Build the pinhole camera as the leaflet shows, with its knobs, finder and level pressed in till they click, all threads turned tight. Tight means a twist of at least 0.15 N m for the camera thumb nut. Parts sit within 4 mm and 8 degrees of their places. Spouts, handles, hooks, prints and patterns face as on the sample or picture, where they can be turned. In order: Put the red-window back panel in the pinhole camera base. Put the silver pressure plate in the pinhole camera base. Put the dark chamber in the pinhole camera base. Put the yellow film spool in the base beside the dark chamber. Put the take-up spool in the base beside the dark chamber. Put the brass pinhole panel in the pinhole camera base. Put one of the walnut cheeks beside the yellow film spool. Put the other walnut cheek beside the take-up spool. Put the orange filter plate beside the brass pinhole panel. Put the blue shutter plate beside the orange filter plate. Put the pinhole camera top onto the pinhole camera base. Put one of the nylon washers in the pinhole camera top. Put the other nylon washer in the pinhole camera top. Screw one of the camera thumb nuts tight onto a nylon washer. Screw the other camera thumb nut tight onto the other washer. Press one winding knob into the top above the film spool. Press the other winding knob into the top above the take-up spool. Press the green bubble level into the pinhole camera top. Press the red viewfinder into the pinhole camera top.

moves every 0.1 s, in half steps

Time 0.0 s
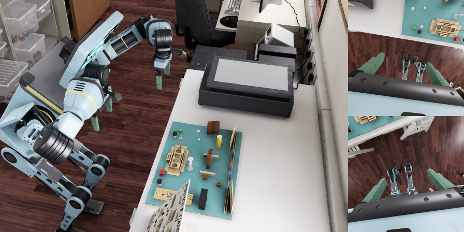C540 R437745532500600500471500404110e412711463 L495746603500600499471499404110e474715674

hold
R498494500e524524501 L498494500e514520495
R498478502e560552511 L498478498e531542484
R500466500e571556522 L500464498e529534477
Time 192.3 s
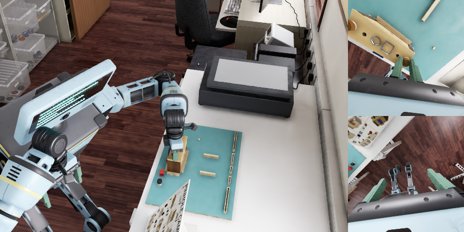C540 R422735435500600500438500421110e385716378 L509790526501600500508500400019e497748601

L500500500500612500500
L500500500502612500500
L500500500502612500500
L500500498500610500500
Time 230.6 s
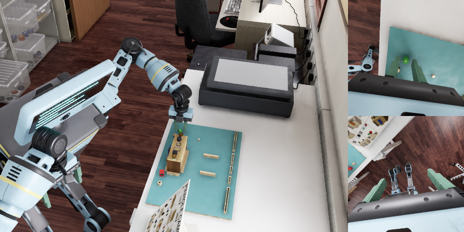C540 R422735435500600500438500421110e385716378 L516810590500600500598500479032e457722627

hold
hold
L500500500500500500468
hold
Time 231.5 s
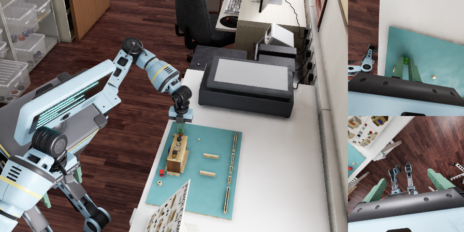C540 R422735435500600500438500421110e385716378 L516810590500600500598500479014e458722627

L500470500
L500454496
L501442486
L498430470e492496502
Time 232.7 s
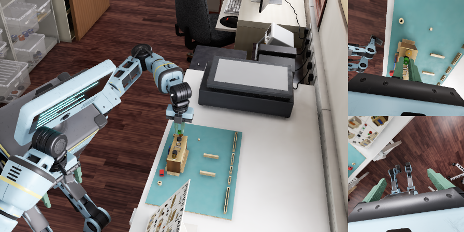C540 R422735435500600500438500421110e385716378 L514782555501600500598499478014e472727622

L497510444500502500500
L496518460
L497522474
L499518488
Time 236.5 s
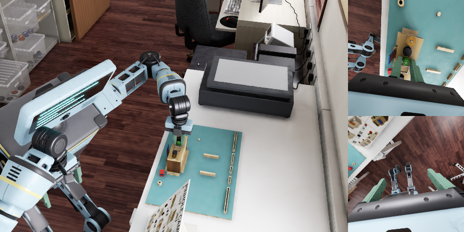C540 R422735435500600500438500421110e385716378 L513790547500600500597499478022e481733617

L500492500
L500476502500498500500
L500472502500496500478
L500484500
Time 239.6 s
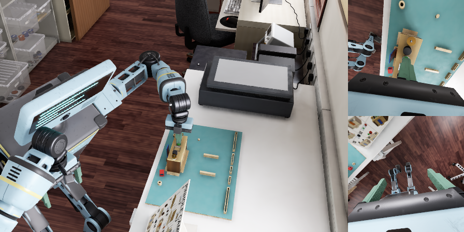C540 R422735435500600500438500421110e385716378 L513787547500600500598500479000e480733617

L500490500
hold
hold
hold
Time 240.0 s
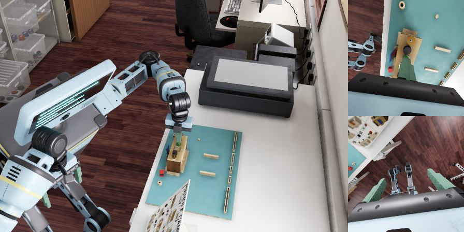C540 R422735435500600500438500421110e385716378 L513786547501600500598499479000e480732617

L496490494500488500539
L491480486500474500500
L485480477500458500500
L481484473502444500500
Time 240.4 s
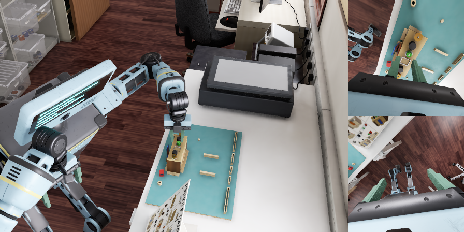C540 R422735435500600500438500421110e385716378 L511783544501600500600499503038e482734616

L478486467500432500500
L474488463500424500500
L470492460500418500500
L470494458500416500500
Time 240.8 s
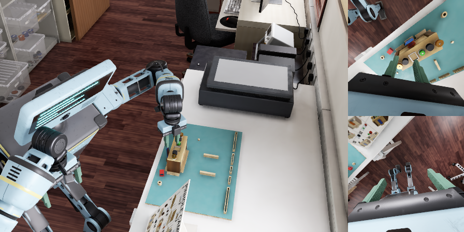C540 R422735435500600500438500421110e385716378 L505780536500600500582500557039e489740610

L472496459500416500500
L474498461500420500500e534528462
L476500465500428500500
L477502471500436500500
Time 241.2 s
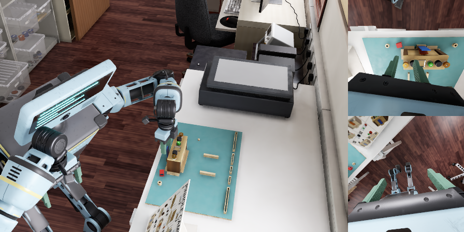C540 R422735435500600500438500421110e385716378 L500780528501600500544500590039e496747602

L479506473500444500500
L483506477500452500500
L487508481500462500500
L489510487500470500500
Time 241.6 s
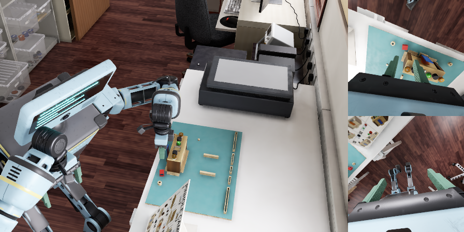C540 R422735435500600500438500421110e385716378 L496782523501600500506500600039e500751596

L492512492500480500500
L496510496500490500500
L500506498500496500500
hold
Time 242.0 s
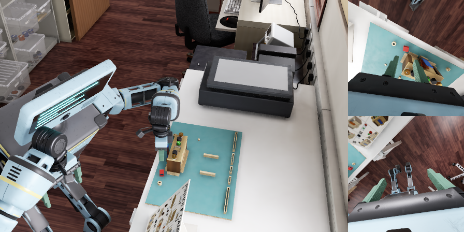C540 R422735435500600500438500421110e385716378 L495783522501600500498500600039e501752595

hold
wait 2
L500514500
L500532500
L500546500
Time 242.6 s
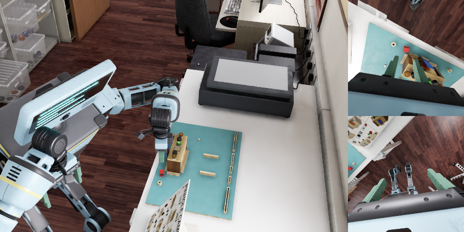C540 R422735435500600500438500421110e385716378 L495787522501600500498500600039e500752596

L500554500500498500500
L500560500
L500562500
L500558500
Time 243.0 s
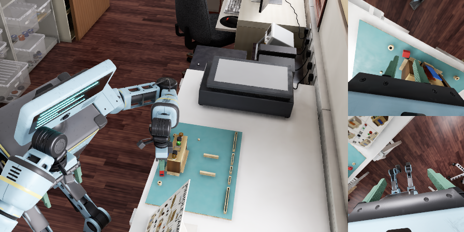C540 R422735435500600500438500421110e385716378 L496799522500600501498499600039e498755598

L500550500
L500540500
L500532500
L500522500
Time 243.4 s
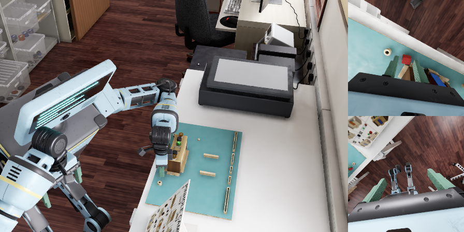C540 R422735435500600500438500421110e385716378 L496809522501600501498499600039e497758599

L500516500
hold
hold
hold
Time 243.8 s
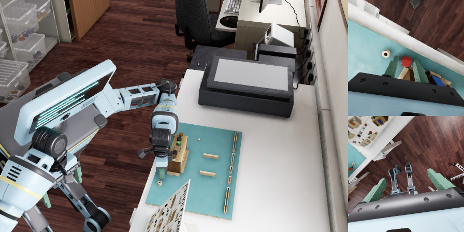C540 R422735435500600500438500421110e385716378 L496811522501600501498500600039e497758599

L500500500500500500461
hold
hold
hold
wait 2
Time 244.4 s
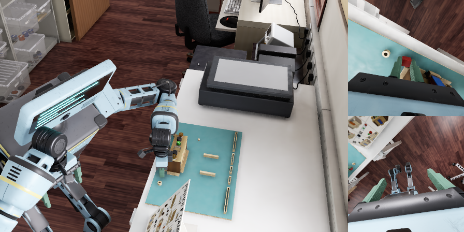C540 R422735435500600500438500421110e385716378 L496811522501600500498500600022e497758599

L500486500
L500468500
L500450500
L500438500500502500500
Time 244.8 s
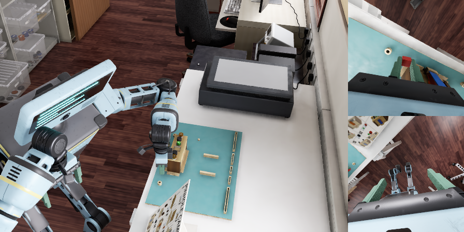C540 R422735435500600500438500421110e385716378 L496804522501600500498500600022e497757598

L504424502500508500500e508474498
L508416506500518500500
L513428515500540500500
L519446521500562502500
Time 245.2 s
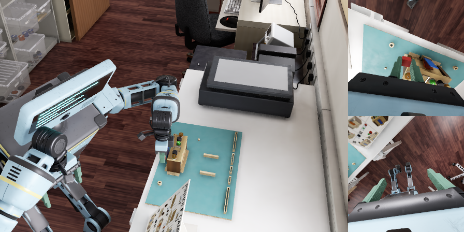C540 R422735435500600500438500421110e385716378 L497788524501600500514500599022e498751599

L523464523500572502500
L523476525500572500500
L523486525500574500500
L525492525500578500500
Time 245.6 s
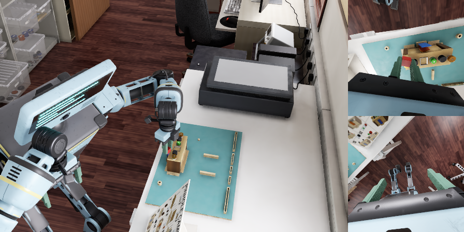C540 R422735435500600500438500421110e385716378 L502782529500600500563500577022e495747603

L525496527500582500500
L525500527500584500500
L525504527500580498500
L523506525500574498500
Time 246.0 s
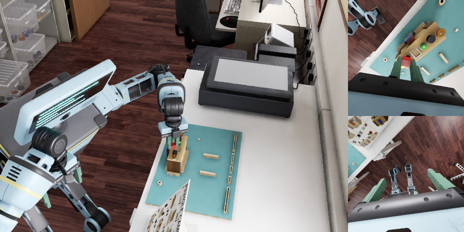C540 R422735435500600500438500421110e385716378 L507782535500600500596500527022e491742609

L519508521500564500500
L517512517500554500500
L513516515500544500500
L509518513500532500500
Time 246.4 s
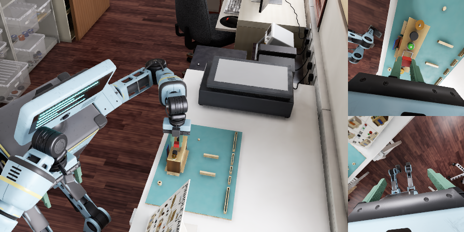C540 R422735435500600500438500421110e385716378 L511784539501600500599499486022e487739612

L506516506500518500500
L502512502
hold
hold
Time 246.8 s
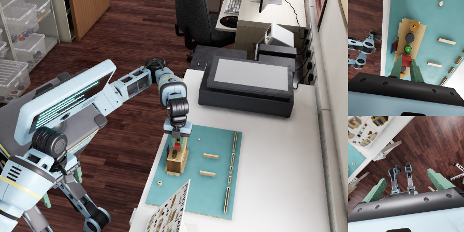C540 R422735435500600500438500421110e385716378 L512787540501600500598499478022e486738613

hold
L500500500
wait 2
L500502500
hold
L498506498
L498508498
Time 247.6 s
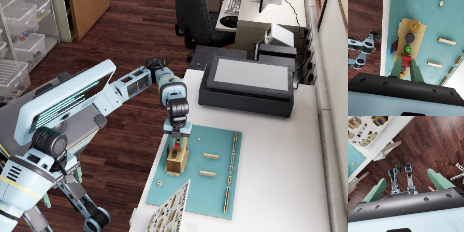C540 R422735435500600500438500421110e385716378 L512787540501600500598499478022e486738613

L500510500
L500510500
L500508500
hold
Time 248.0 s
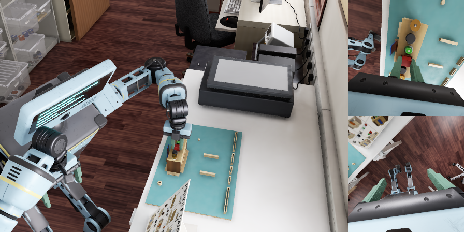C540 R422735435500600500438500421110e385716378 L512789540501600500598499478022e486738613

L500502500
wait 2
L500508500
L500514500
L500520500
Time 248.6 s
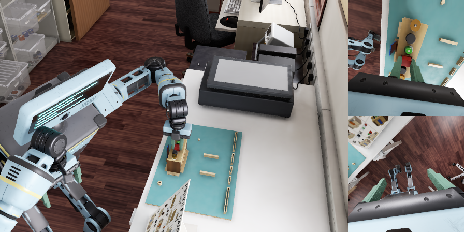C540 R422735435500600500438500421110e385716378 L512789540501600500598499478022e486738613

L500526500
hold
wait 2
L500516500
L500506500
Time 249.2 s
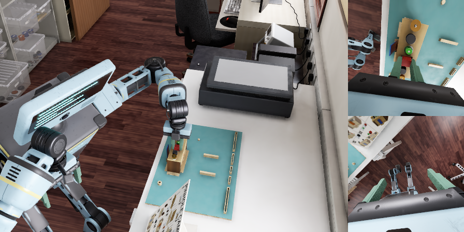C540 R422735435500600500438500421110e385716378 L512789540501600500598499478022e486738613

L500502500
L500498498
hold
hold
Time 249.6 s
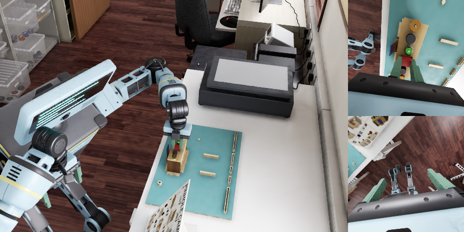C540 R422735435500600500438500421110e385716378 L512789540501600500598499478022e486738613

L500498500500502500510
L500498500500502500507
L500498500500500500500
hold
L500498500500500500540
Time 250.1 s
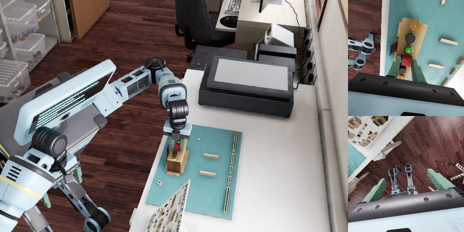C540 R422735435500600500438500421110e385716378 L512789540501600500597499478029e486738613

L500486506500500500540
L501470516500500500540
L502458532e475478521
L502450544e465472524
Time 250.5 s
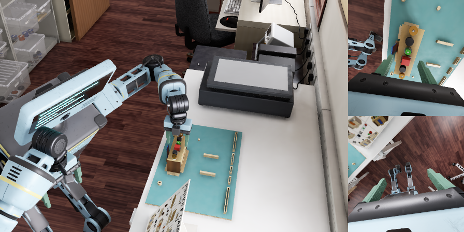C540 R422735435500600500438500421110e385716378 L512783543501600500597499478070e483735615

L503444556e452460530
L505440564
L503444564
L503452562
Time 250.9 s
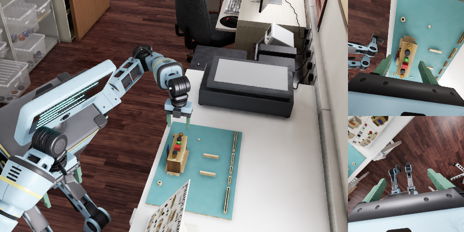C540 R422735435500600500438500421110e385716378 L512771556501600499597499478070e472726622

L503462556
L504470548
L502480540
L502488532
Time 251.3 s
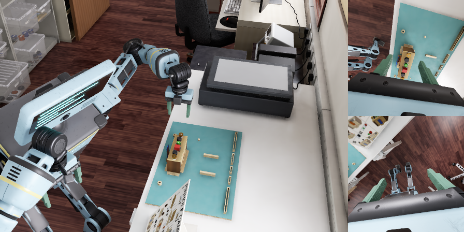C540 R422735435500600500438500421110e385716378 L513764567501600499597499477070e463722625

L501498522
L501506512
hold
L500502500
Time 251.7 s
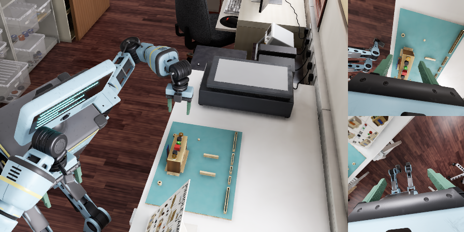C540 R422735435500600500438500421110e385716378 L513764570501600500597499478070e460721626

hold
hold
hold
hold
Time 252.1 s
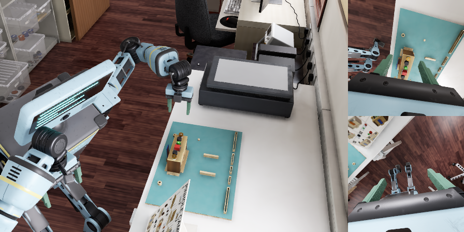C540 R422735435500600500438500421110e385716378 L513764570501600500597499478070e460721626

hold
hold
hold
hold
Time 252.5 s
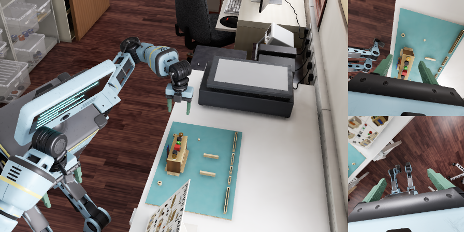C540 R422735435500600500438500421110e385716378 L513764570501600500597499478070e460721626

done
